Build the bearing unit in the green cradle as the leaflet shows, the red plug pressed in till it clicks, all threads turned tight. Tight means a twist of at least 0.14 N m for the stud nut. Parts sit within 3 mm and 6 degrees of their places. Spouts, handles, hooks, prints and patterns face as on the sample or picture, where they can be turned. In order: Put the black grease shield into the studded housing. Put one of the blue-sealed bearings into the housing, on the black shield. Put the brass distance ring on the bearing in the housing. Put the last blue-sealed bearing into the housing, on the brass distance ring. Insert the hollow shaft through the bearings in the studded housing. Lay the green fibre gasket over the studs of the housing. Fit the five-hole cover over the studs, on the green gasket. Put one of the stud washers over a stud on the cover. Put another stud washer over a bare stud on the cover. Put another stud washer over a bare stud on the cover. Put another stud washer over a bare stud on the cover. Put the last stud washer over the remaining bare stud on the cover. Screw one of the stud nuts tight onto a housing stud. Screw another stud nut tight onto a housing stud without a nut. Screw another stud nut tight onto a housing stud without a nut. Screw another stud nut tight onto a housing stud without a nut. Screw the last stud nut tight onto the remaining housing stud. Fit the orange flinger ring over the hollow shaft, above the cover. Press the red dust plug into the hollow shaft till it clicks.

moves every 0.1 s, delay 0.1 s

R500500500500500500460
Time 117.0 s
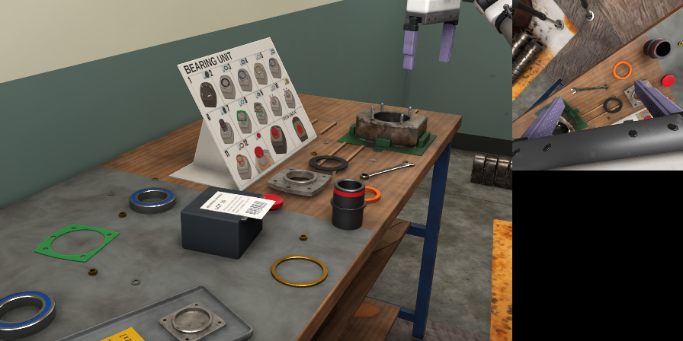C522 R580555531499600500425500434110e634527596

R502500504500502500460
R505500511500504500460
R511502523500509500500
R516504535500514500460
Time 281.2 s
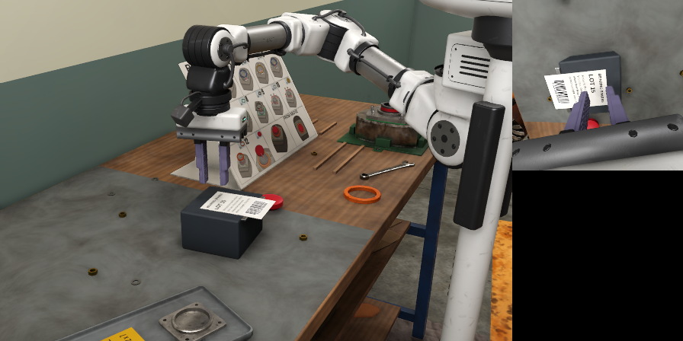C522 R476598476501600500402501521026e533544545

R466526460499491501500
R466528461499490501500
R467530462499490501500
R468531464500491501500
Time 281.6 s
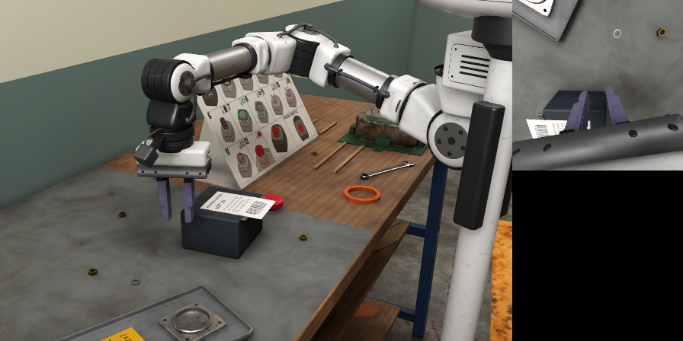C522 R463608459501600500400501508026e517550531

R470530466500492501500
R476524474500494501500
R484516483499495501500
R492507493
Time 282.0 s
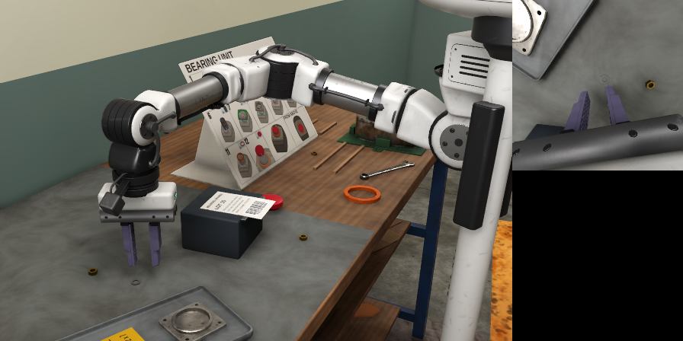C522 R451620445501600501400501497026e506557517

R497502498
hold
hold
R500501500
R499503500
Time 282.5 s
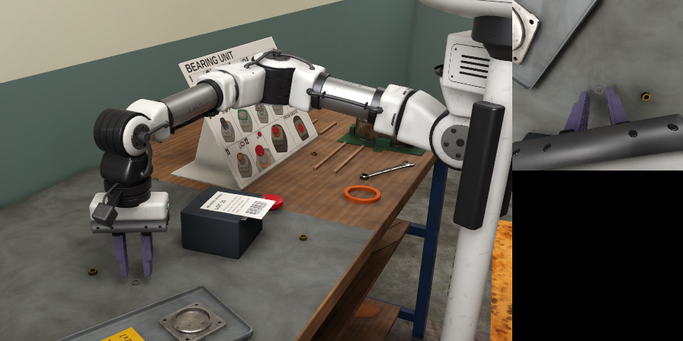C522 R449622443500600500400500494026e505559515

R499505500501500500500
R498506501
R499507500
R499506500
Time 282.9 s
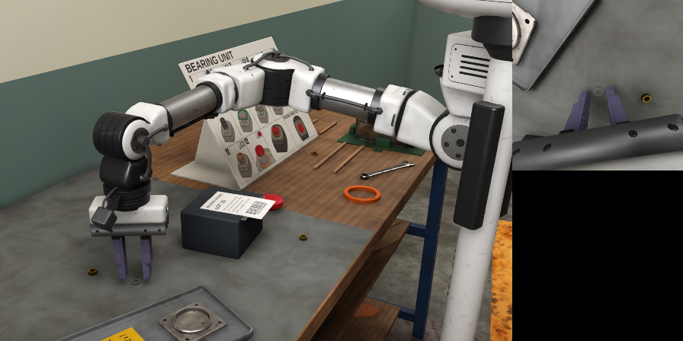C522 R449623443500600500400500494026e504559514

R500504500
R500503500
R500502501
R500502501
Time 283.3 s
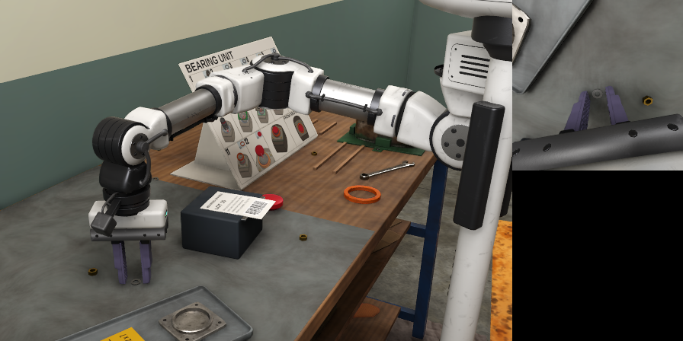C522 R449625443500600500400500494026e504560514

R500502501
R501503501
hold
R500500500
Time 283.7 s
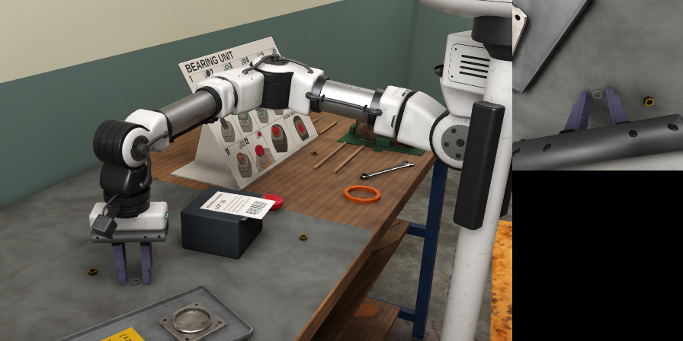C522 R449626444500600500400500494026e504561514

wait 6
R500501500
R500501500500500500485
hold
hold
hold
hold
hold
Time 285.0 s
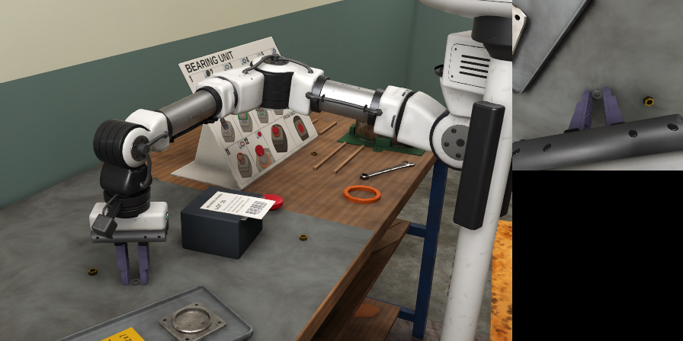C522 R449626444500600500400500494014e504561514

hold
hold
R501493501
R502483503
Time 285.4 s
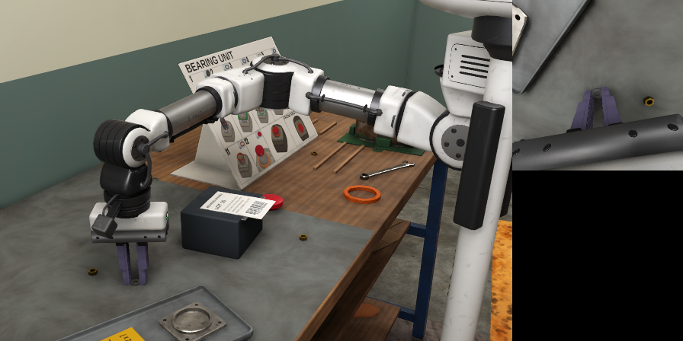C522 R449626444500600500400500494014e504561514

R507469510
R513460518
R519456526
R524458533
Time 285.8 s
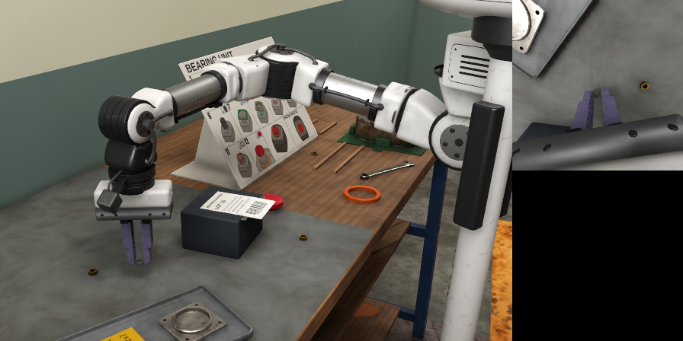C522 R451615447500600500400500494014e507555518

R527464538
R530469541
R532476544
R534483547500499499500
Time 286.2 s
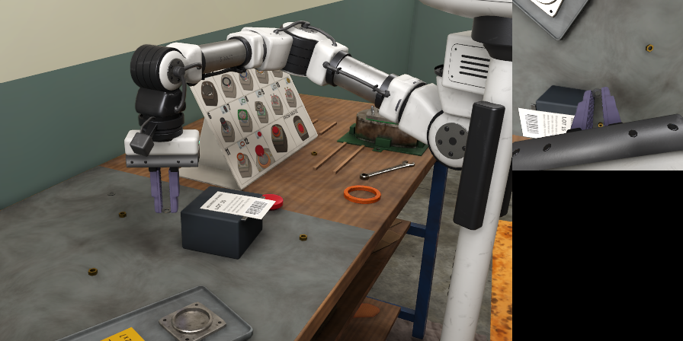C522 R461600462499600500400499495014e519547532

R535490548
R535495549
R535499549
R535500549
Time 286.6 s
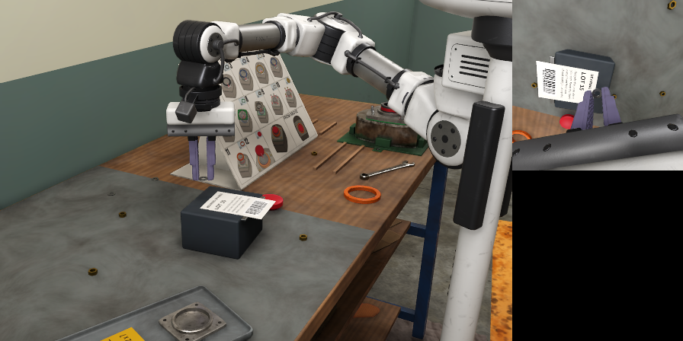C522 R475595481500600500400500494014e536545547

R535501549
R535500549
R535500549501499499500
R535500549
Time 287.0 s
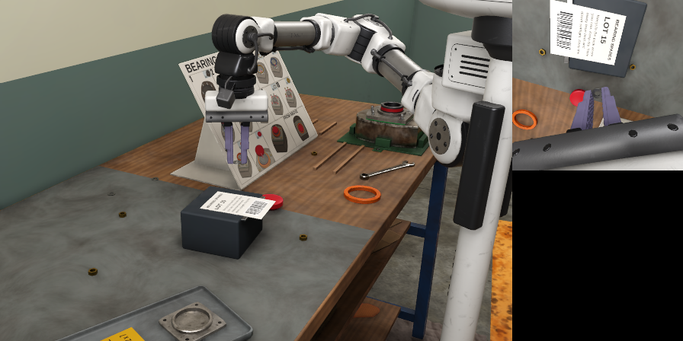C522 R489595501500600500400500494014e557548559

R535500548
R535500549e561498506
R535500549e560495501
R535500549500500500500e558502499
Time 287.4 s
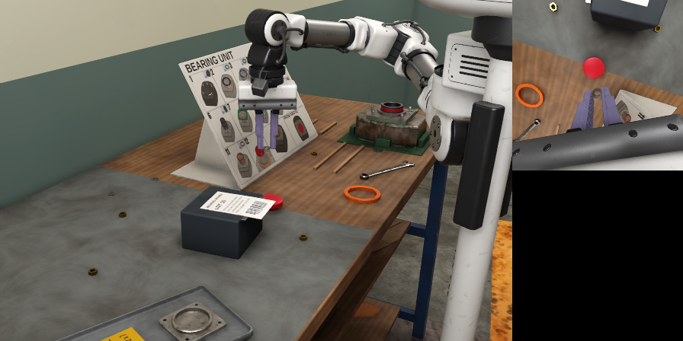C522 R503595520500600500400500493014e580551565

R535500548e556502495
R534500549e554496490
R535499549e549497488
R535500548e544504489
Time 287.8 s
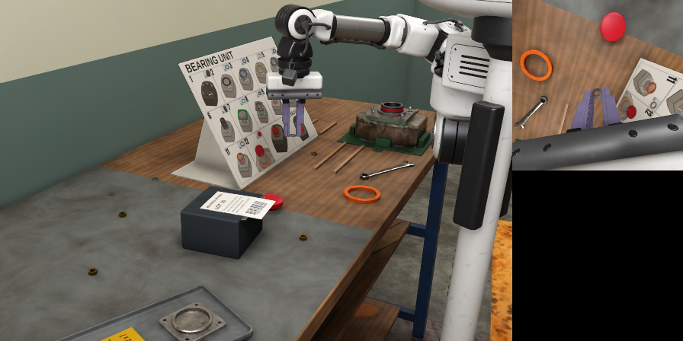C522 R517595540500600500400500493014e604551563

R535500549500499500500e541496485
R534500549e537495484
R534499549e531500486
R534500549
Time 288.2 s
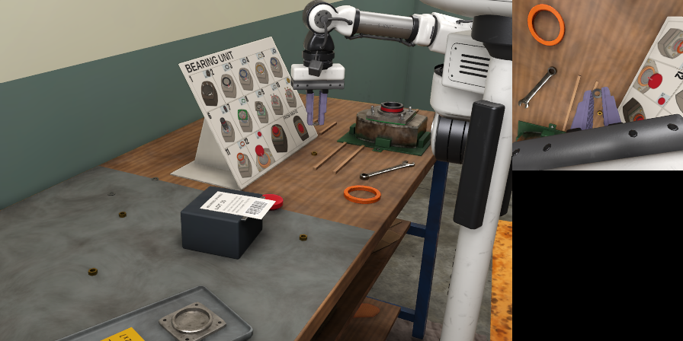C522 R532595560500600500400500492014e621550557

R535500549
R535500549e520498488
R535500549e516489487
R535499549e512492490
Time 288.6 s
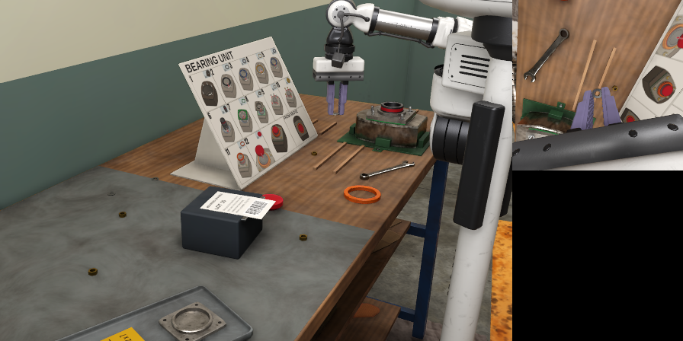C522 R546595579500600499400500492014e630552553

R535500549501499500500e508500495
R534500549
R534500549
R535499549
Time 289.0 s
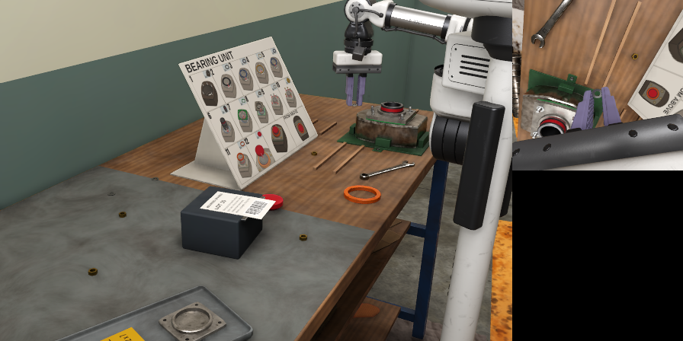C522 R560595599500600499400500491014e634551550

R535499549
R534500549
R532502548
R531504545
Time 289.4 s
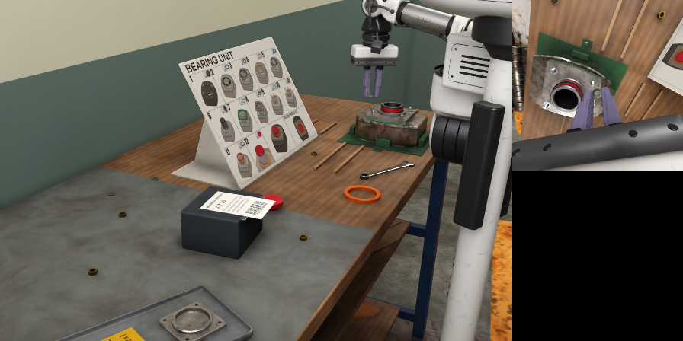C522 R574594619500600499400500491014e632553552

R523506535
R515508523
R506506511
R502502504501499500500
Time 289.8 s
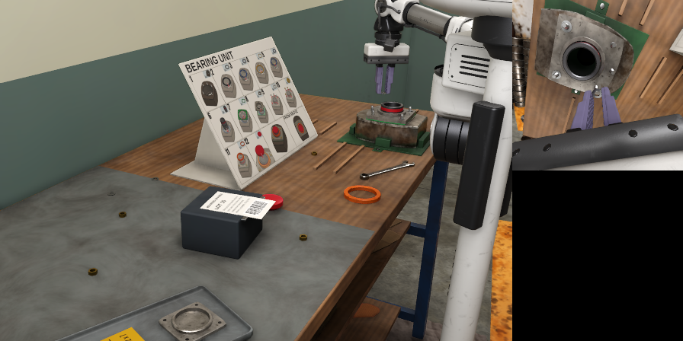C522 R584597633500600499400500491014e627555555

R499500500
hold
R499500500
R499501501
